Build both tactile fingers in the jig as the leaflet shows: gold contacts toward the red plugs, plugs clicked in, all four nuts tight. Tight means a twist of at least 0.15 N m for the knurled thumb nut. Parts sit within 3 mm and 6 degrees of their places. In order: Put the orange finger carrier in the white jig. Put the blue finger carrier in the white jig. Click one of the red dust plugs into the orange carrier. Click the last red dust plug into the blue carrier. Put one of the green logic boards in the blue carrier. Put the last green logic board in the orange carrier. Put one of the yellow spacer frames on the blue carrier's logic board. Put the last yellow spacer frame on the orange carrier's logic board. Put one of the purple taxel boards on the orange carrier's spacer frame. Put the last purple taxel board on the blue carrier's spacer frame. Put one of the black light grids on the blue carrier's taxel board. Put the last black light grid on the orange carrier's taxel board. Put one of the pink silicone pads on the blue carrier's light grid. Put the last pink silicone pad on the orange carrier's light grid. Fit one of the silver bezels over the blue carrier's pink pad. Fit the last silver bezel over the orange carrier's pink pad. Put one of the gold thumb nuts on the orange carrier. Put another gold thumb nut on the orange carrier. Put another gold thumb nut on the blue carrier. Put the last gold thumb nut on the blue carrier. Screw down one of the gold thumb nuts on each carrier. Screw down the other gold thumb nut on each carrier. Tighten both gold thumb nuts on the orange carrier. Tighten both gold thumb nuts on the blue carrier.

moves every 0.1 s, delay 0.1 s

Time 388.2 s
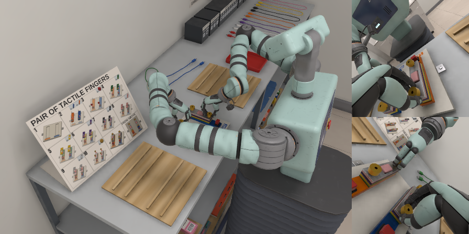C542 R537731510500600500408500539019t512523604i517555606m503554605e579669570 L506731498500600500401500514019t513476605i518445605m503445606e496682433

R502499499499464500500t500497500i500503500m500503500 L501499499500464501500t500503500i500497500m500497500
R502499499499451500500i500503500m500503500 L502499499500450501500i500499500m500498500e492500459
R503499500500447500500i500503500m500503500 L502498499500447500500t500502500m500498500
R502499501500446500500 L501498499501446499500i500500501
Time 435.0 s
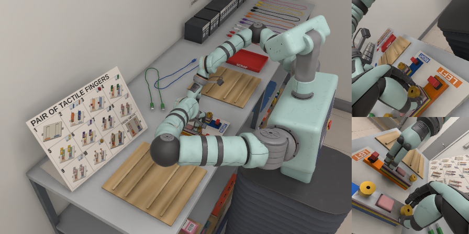C542 R520731521501600501442501419026t512520604i518559606m503558605e591676579 L524732488499600498465498406025t513479604i518441606m503442605e495665400

R501499499499454500500 L502499500501454501500m501499500e497517505
R501499500500451499500 L501498501501450501500t500501500
R501499500501447499500 L501498501501447501500
R501499500501446500500 L501498501501446501500
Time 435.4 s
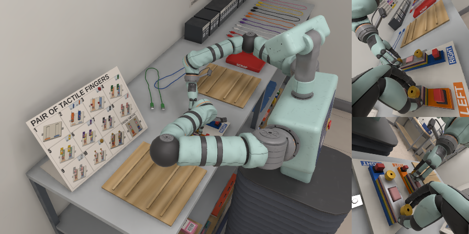C542 R520731521500600500511500401026t513520604i518559606m503559605e579682570 L525732488501600498536498407026t513480604i518441606m504441605e493670408

R501498500501450500500 L501498501501449502500
R501498500501468499500 L502497501500468503500
hold
L501499499
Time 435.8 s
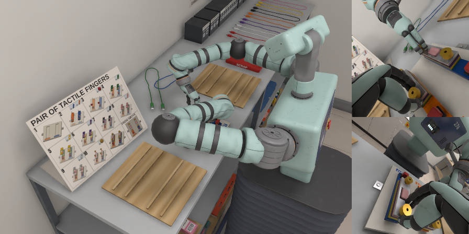C542 R520731521500600499565499424026t513520604i518559606m503559605e570681561 L525731488500600500582500443027t513480604i518441606m504441605e495665423

hold
Rt500502501i500495500m500497500 L501499499500500500500t500498500i500504499m500503500
Rt500505501i500493500m500495500 L501499500500501500500t500496500i500506499m500505500
R501499500500502501500t500505500m500494500 L501499500500502500500i500506500
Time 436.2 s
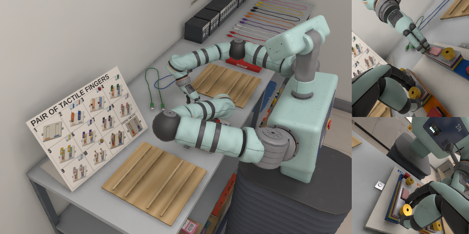C542 R520731521501600500565500424024t513521605i518557606m503557605e569681561 L525731488500600500582500443024t513479604i518443605m504442605e495666423

R501499500500504501500i500497499m500498499 L501499500500503500500t500497500m500505500
R502499500500508500500t501506498i500495498m500499499 L501498499500507500500t499500500i500499500m499500500
R502499500500525500500t501510497i500492497m500498499 L501499498500525499500t500496499i500501499m500500499
R502499499501544500500e527500527 L501499498500544499500t500495499i500502499m500500499
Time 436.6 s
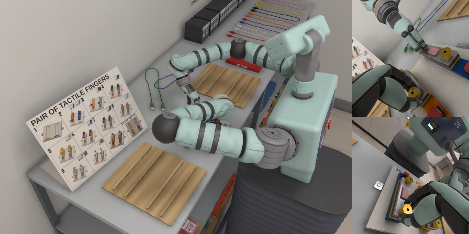C542 R520731521500600500555500417017t512524605i518553605m503554605e573682565 L525731488500600499575500434019t513477604i518446605m503446605e494669417

R502498499500553500500i499493498 L501499498500553500500t500494499i500503499m500501499
R502498499499554501500 L501499498500555500500i500504499
R502498499499552501500t504510498 L501499498501553499500t500495499i500506499m500501500e504491474
R502498499499549501500 L500498499501549499500i500507498m500502499
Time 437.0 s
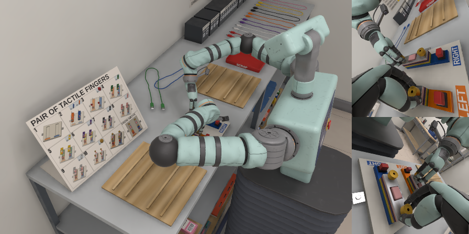C542 R520732521501600502481502402016t511524604i518553605m503553605e587679577 L525732487500600498506498400017t513475604i518445605m503446604e494669400

R501498499500548501500 L499498500501547499500t500494498i500508498m500504499
R501499498500548501500 L499498500501548499500
R502499497499549501500 L500498500501549499500t500493498
R501498497499549501500 L501498500500550499500m500501500
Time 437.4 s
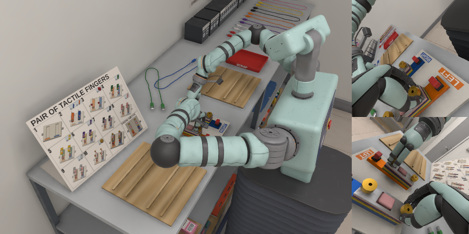C542 R520732521501600502420502440016t511525604i518553605m503553605e593669579 L524732487499600499438499421016t513475604i518446605m503448604e494672403

R501498497499550501500 L501498500500551499500i499507498
R500498497500553501500 L501498500500553499500
R500498498500546501500 L501498499500546499500
R500498498501525502500t505508498m500497499 L501498499500525500500
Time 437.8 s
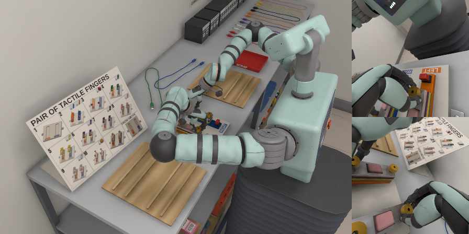C542 R519732520501600500401501512016t511525604i518553605m503553605e585667575 L524732488500600500401500486016t513475604i518446605m503447604e493677418

hold
R501498498 Lt499496499i500506499
hold
hold
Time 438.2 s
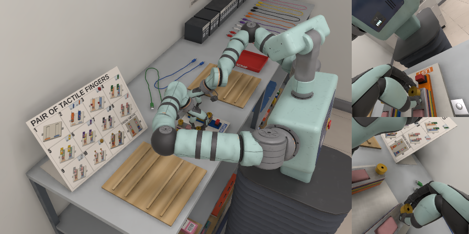C542 R519731520500600501403499525016t512525605i518554605m503553605e583667573 L524732488500600500400500499016t513475604i518445605m503447604e494677419

hold
L501497498
hold
hold
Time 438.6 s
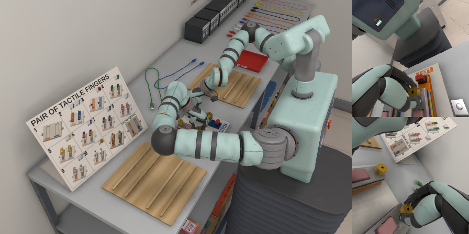C542 R519731520500600501403499525016t512525604i518554605m503553605e583667573 L524731488500600500400500499017t513476604i518446606m503448605e493677419

R501498499500499500500t503507498i500493498 L501498498500499500500t500496499i499504498
Rt501503499i500497499m500499499 L501498498500498500500t500498500i500502500m500501500
R501499499500497500500t500499500i500501500m500501500 L501498498500497500500t500501500i500499500m500499500
R501499499500492500500t500499500 L501498498500493500500i500499500
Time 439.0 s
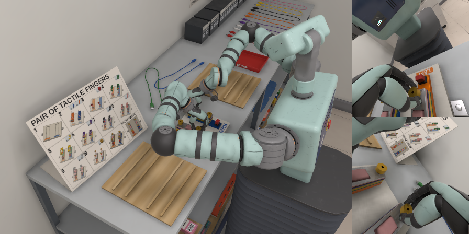C542 R519731520500600501403500523017t512524604i518554605m503553605e584667574 L524731487500600500400500497017t513476604i518446606m503448605e493677418

R502499499500475499500t500498500i500502500m500502500 L501499499500475500500t500502500i500498500m500498500
R502499499500457499500t500498500i500502500m500503500 L501499499500456500500t500502500i500497500m500497500e499493466
R502498500499450500500t500496500i500504500m500504500 L501498499500450500500t500503500m500497500
R502498500499451500500 L501498499500451500500t500501500
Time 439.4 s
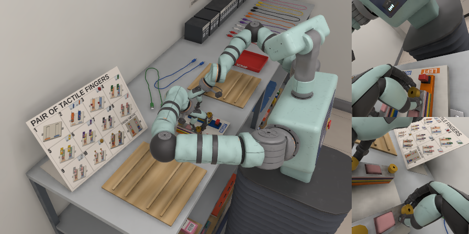C542 R520732520501600501403502477021t512522604i518556606m503556605e592669579 L524731487500600499412499453022t512478604i518443606m503444605e493674406

R500498501500453500500 L501499499500453501500i500499500
R499498502500454500500e496523499 L501499500501453501500i500498500
R500498501498454500500t501500500 L502498500501453500500
R502499500498453500500 L503498500501455499500m500499500e501501499
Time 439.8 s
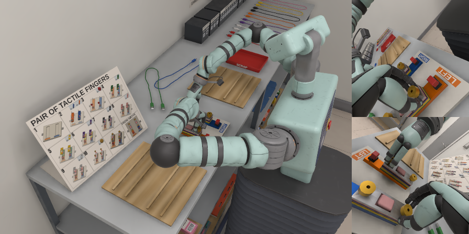C542 R520731521501600502441502419027t512519604i518559606m503558605e591676579 L524731487499600498465498406025t512479604i518441606m503443605e495665400

R501499499499453500500 L503499500501454500500e497517504
R500499499500451500500 L501498501501450501500
R500499499501448500500 L500498501501447501500t500501500i500501500
R501498500501446499500 L501498502501446501500
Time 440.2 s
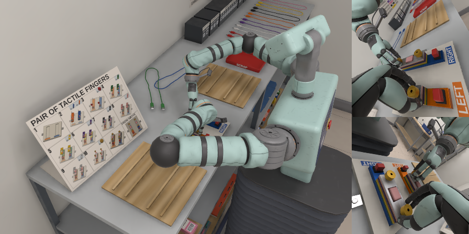C542 R520732521500600499511500401027t513520604i518559606m503558605e579682570 L525732487501600498536498407026t512479604i518440606m503442605e493670407

R501498501501449499500 L501497502501449502500
R501498500501468500500 L501497501500469503500
L502498500500489502500
hold
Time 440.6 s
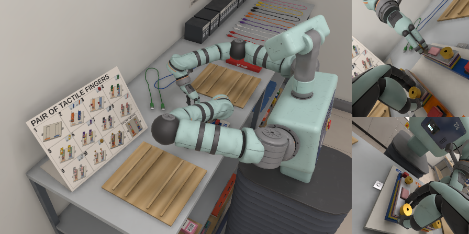C542 R519731521500600499565499424027t513520604i518559606m503558605e570682561 L524731488500600500582500442026t512480604i518441606m503442605e495666423

R501499500
hold
hold
L501499501
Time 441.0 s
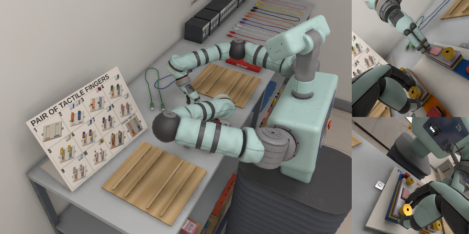C542 R519731521500600500565499424027t513520604i518559606m503558605e570682561 L525731488500600500582500443026t512480604i518441606m503442605e495666423

hold
hold
hold
Rt500505500i500494500m501495500 L501499500500501500500t500496500i500506499m500504500
R501499499501502500500 L501499500500502500500
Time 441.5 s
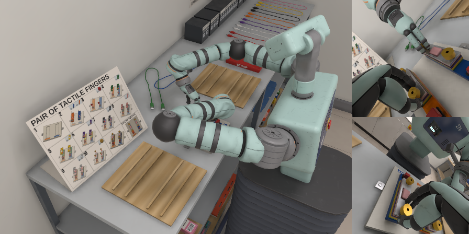C542 R520731521500600500564500424025t513520604i518558606m503558605e570681561 L525732488500600500582500442025t512479604i518442606m503442605e495666423

R501499499501503501500t500505500i500494500 L501498500500503500500t500496500i500506500m500504500
R502498500500507501500t500501500i500498500m500501500 L501498499500507500500t500499500i499500500m500499500
R502498500500526500500t500504499i500496499m500500499e515500516 L501499499500525500500t501495499i500501500m501500500
R502499499500545500500t501509497i500494497m500499499 L501499498499544500500t501491498i500504498m501501499
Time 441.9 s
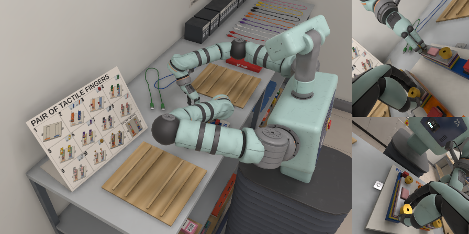C542 R520732521500600501548501412019t512523605i518554606m504555605e573681565 L525731488500600499570499428020t513477604i518446605m503445605e494669417

R502498499499553500500m500498499 L501499497500553500500
R502498499499553501500t502510498i499494499m500497500 L501499498500555499500t500492498i499506498m500503499
R502498498499551501500i499494499 L500498499501552499500t499493498
R502498498499549501500t503509498e524482516 L500498499501549499500t498494498m500504499
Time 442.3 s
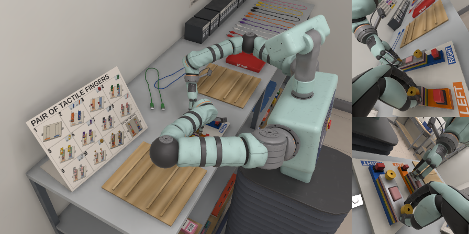C542 R520732521500600501472501404017t511524604i518553605m504553605e588680577 L525732488500600498497498400016t515474604i517446605m504445605e494670400

R501498498500549501500 L499498499501548499500
R501499498500549501500 L498498500501548499500i500507498
R501499498499548501500 L499498500501549499500
R501498497499548500500 L500498500501550499500
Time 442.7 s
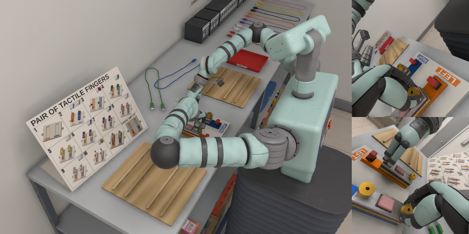C542 R520732520501600501415501448016t512525604i518553605m504554605e592669579 L524732487499600499431499428016t515474604i517446605m504446605e494672403

R500498498499550501500 L500498501500550499500
R499498499500553502500m500496498 L500498501499552499500
R499498499500546502500 L500498501500546499500
R500497499501525501500 L501498501500525500500t497494499i500506499
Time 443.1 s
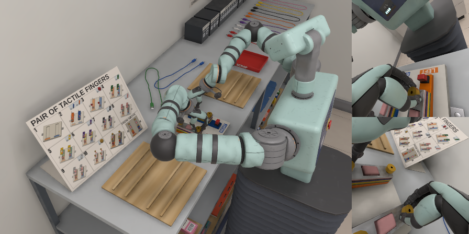C542 R519732520500600500402500519015t513525604i518552605m503554605e585667574 L524732487501600500400501493015t515474604i518447605m504446605e493678418

R501497499501508500500 L501498500
Rt502504499i500498499m500497499
L501498500500501500500
hold
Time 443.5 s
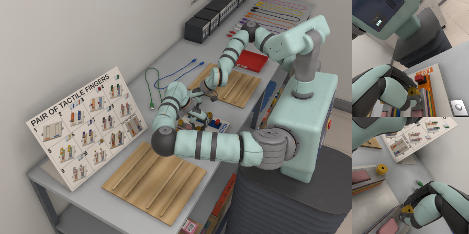C542 R519731520500600500403500525015t513525604i518552605m503554605e583667573 L524732487500600500400500500016t514474604i518447605m504446605e494678419

hold
R501499500500499500500t500503499i500498499m500498499 L501498500500499500500t498496499i500504499m500502500
R501499500500498500500t500501500i500499500m500499500 L501498500500497501500t500499500i500501500m500501500
R501498500500497500500t500499500i500501500m500501500 L501498500500496501500t500501500i500499500m500499500e500496499
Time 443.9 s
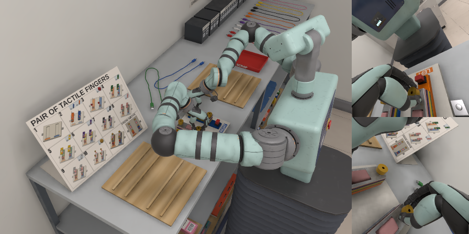C542 R519732520500600500403500524016t514525604i518552605m503554605e583667573 L524732488500600500400500498016t514475604i518446606m504445605e493678419

R501498500500492500500t500498500i500502500m500502500 L501498499500492500500t500502500i500498500m500499500
R502499500500474500500t500498500i500503500m500503500 L501498499500475500500t500502500i500498500m500498500
R502499500500456500500t500497500i500503500m500503500 L501499500500457500500t500503500i500497500m500497500
R502499501500451500500 L502499500500450500500t500503500i500497500
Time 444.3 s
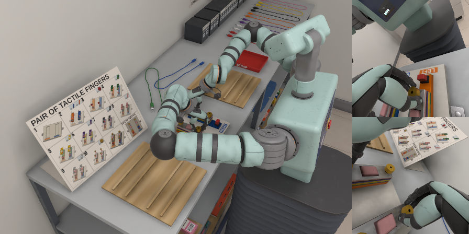C542 R520732520501600501401501486021t514523604i518555605m503557605e589668578 L524732488499600499408499462021t514477604i518443606m504443605e493676410

R502499501499452500500 L502498499500451500500e502484470
R501498501499453500500i500502500e504510503 L501498499501452500500t499502500
R499497501499453501500t499499500i500502500e497525500 L501499500501453500500
R500498500499453500500i500502500 L502498500500454500500
